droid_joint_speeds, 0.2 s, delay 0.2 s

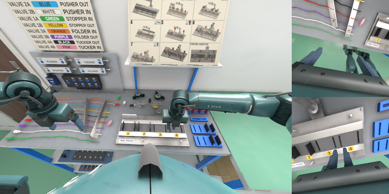R joints 76 37 -97 111 -107 80 -104, 393 -121 74, 0 0 -100, 0 -100 0, 18. L joints 102 84 -105 132 -91 87 -132, 314 326 187, 0 0 -100, 0 -100 0, 110. Torso joints 483. Base. Head 2 44. Camera 111 3 564, 72 2 -70, 3 -100 0

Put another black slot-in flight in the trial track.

[-0.03, 0.72, -0.03, 0.23, -0.02, -0.14, -0.47, 0.84, 0.00, 0.00, 0.00, 0.00, 0.00, 0.00, 0.00, 0.00, 0.000, 0.000, 0.000, 0.00, 0.00, 0.00]
